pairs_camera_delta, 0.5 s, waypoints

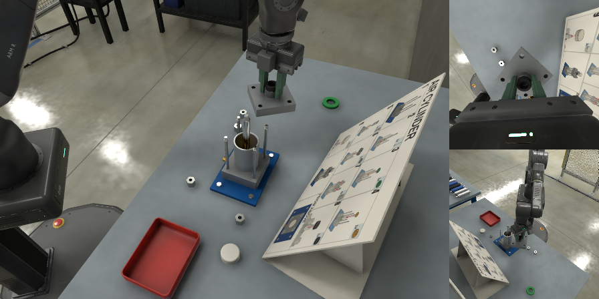R 108 -139 745, 4 66 75, 82 41 -40, 29. Base. Camera 660, -4 -65 -76

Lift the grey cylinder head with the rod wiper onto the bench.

position x=+29 y=+35 z=+103 rotation rx=-0.8 ry=-15.7 rz=-18.2 grip=-11 | base forward=+0 left=+0 turn_left=+0.0
